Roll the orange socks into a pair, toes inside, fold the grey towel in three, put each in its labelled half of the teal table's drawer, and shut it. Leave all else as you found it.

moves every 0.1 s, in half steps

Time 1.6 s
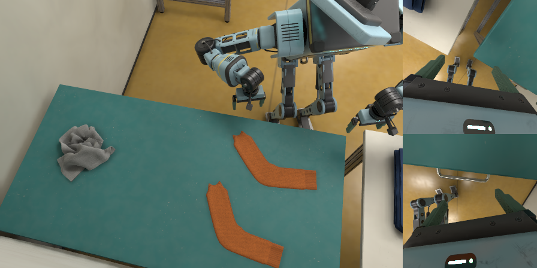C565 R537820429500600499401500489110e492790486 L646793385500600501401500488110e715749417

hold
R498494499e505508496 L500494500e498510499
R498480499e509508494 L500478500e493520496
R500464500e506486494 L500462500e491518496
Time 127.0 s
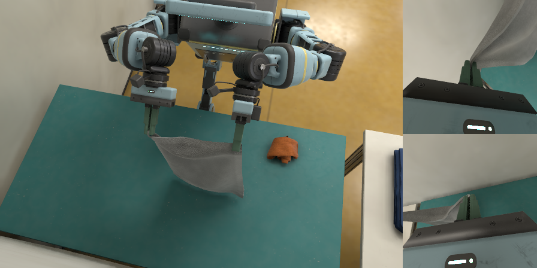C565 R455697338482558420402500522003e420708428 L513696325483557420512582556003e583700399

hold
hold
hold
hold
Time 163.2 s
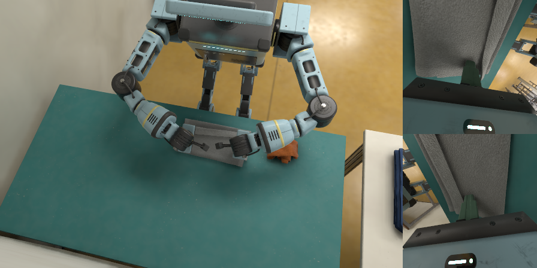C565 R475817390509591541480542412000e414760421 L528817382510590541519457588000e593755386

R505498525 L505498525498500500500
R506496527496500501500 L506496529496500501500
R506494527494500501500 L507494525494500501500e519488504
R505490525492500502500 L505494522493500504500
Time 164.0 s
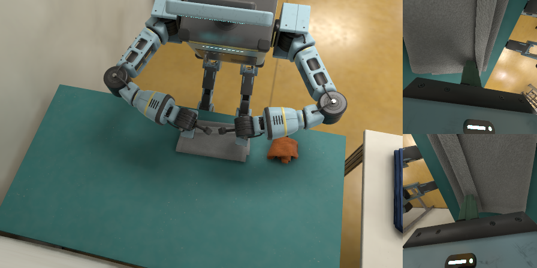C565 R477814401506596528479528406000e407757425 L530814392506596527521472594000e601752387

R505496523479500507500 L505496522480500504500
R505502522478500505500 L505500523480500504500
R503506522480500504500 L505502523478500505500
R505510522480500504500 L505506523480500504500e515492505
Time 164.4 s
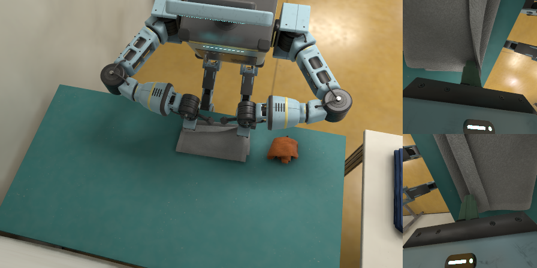C565 R478814406503599513479513403000e404755426 L531814397503599512521487597000e605750389

R505512522480500504500 L505510523482500504500e507492503
R505514522483500506500 L505512522482500504500
R503516522485500505500 L505512522484500503500
R503508516 L505506515
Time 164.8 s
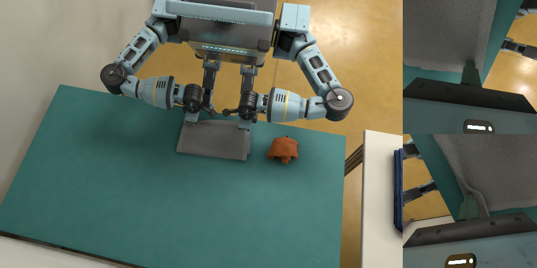C565 R479817411500600500479500402000e403756427 L532817401501600500522500598000e606749389

R500500510 L504500511498500500500
R497480505500500500500 L503480503
R492462502500500500510 L505460497500500500510
R482454494498500500508 L511454483498500500508
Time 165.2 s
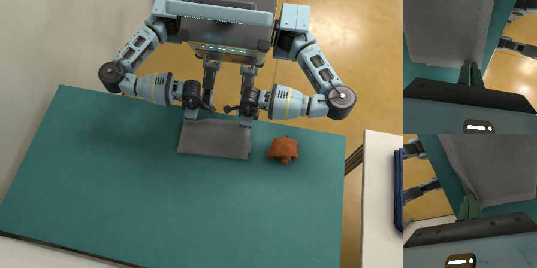C565 R478813412500600500479500402000e402754427 L533812402500600500521500598006e608747390

R469456488498500500514 L516456472498500500508
R455458481496500501500 L522460460496500501500
R446462477496500501516 L527462453496500501511
R442464476496500501500 L529464447494500501500
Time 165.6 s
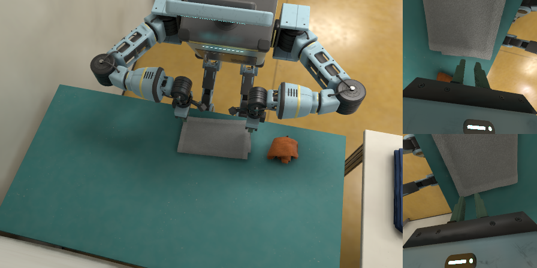C565 R469804408499600497478497402022e396749433 L537804394500600497521503598022e614743393

R444466475496500501500e465476536 L527466447e529480518
R464480483 L518480468
R486492493498500500500 L506494489
hold
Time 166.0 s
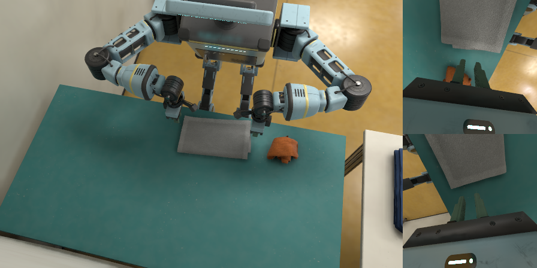C565 R461799404499600495479495402022e391746438 L541799387499600496521504598022e618740395

L500500500498500500500
hold
hold
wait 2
B498500500
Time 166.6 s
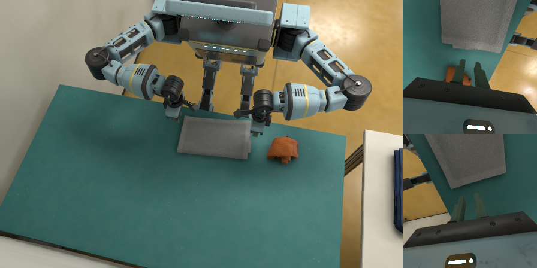C565 R461799404499600495479495402022e391745438 L541799387499600495521505598022e618740395

B490501500
R500500502 B479502501
B468503501
B457503501
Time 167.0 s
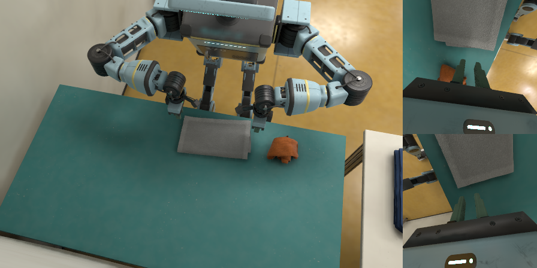C565 R463799409499600495479495402022e393746445 L543799392499600495521505598022e621740403

B449504501
B442505501
B437505501
B434505501
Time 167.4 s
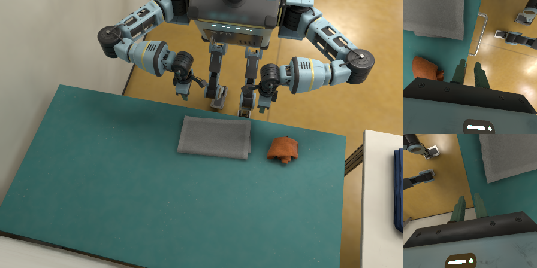C565 R471799434499600495479495402022e400746468 L551799417499600495521505598022e628740426

B433505502
B433506502
B435506502
B440505501
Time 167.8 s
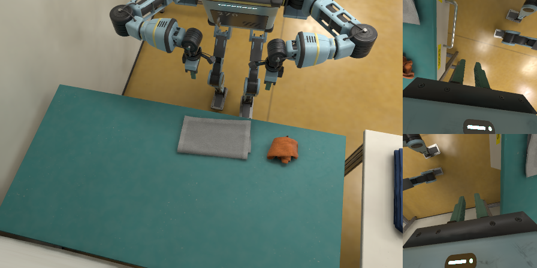C565 R480799462499600495480495402022e409746495 L560799446499600495520505598022e637740455

L500500498 B446504501
B454504501
B463503501
B474502500
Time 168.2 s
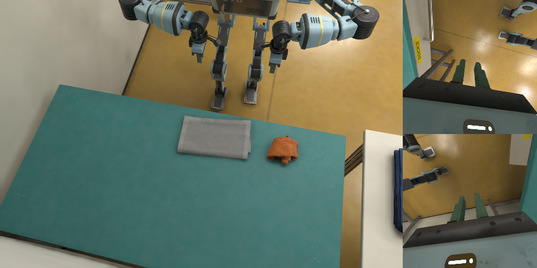C565 R486799482499600495480494402022e415746514 L566799466499600495520506598022e643740475

B484501500
hold
hold
hold
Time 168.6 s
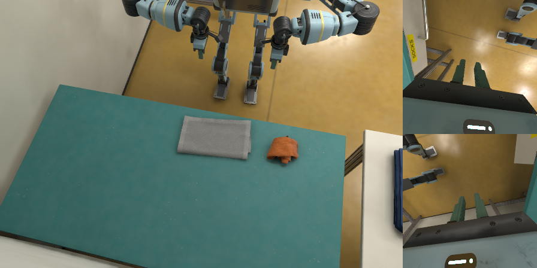C565 R487799486499600495480495402022e416745518 L567799469499600495520505598022e644740479

hold
hold
hold
hold
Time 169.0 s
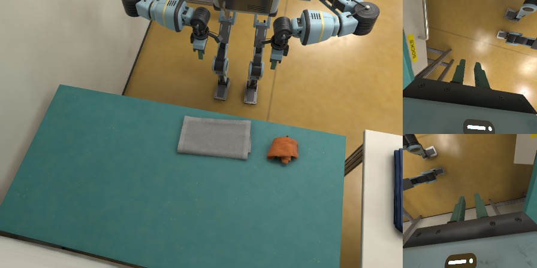C565 R487799485499600495480495402022e416746518 L567799469499600495520505598022e644740478

L484528473484500503503
L469554447471500506506
L463564438465502507500
L463562436463502509509
